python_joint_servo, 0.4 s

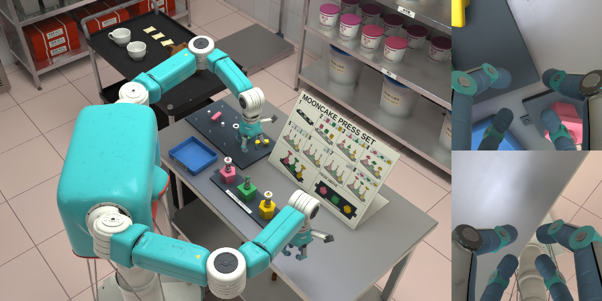R joints 84 45 -72 77 -88 90 27, 547 -205 103, -1 0 -100, -93 -36 1, 27, tips 0 -20 123, 20 0 123, 0 20 123, -20 0 123. L joints 85 65 -78 109 -84 83 30, 444 248 106, 0 0 -100, 85 -52 0, 40, tips 0 27 123, 27 0 123, 0 -27 123, -27 0 123. Torso joints 424. Base. Camera 319 -1009 1339, 2 71 -71, 100 -4 -1
right.servo_j([1.471, 0.792, -1.252, 1.339, -1.530, 1.576, 0.470])
right.gripper.move(0.027)
right.move_thumb(0.000, -0.020, 0.123)
right.move_index(0.020, 0.000, 0.123)
right.move_middle(0.000, 0.020, 0.123)
right.move_ring(-0.020, 0.000, 0.123)
left.servo_j([1.488, 1.138, -1.365, 1.903, -1.461, 1.447, 0.518])
left.gripper.move(0.040)
left.move_thumb(0.000, 0.027, 0.123)
left.move_index(0.027, 0.000, 0.123)
left.move_middle(0.000, -0.027, 0.123)
left.move_ring(-0.027, 0.000, 0.123)
torso.move(0.424)
base.move(0.000, 0.000, 0.000)

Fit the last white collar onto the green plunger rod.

left.servo_j([1.360, 1.381, -1.360, 1.955, -1.484, 1.380, 0.257])
left.move_index(0.026, 0.000, 0.123)
